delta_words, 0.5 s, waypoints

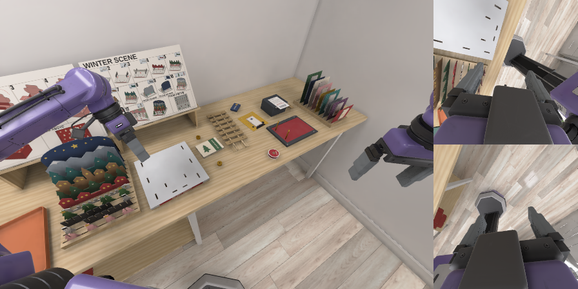R 372 342 215, 0 100 0, 99 0 -16, 94. L -242 411 348, 34 92 -19, 61 -37 -70, 94. Base. Camera 702, 0 74 67, 100 0 0

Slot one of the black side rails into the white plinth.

R near 1 tipaway 0 L left 174 up 19 near 101 tipaway 13 cw 12 tipleft 19 B500500500
